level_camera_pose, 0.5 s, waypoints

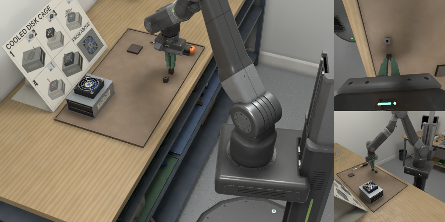R -23 1267 1535, 0 100 0, -91 0 41, 8. Base. Camera 1317, -2 70 71, 100 3 0
R494817634500600500409500541008 B500500500

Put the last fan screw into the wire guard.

R494809634500600500409500541005
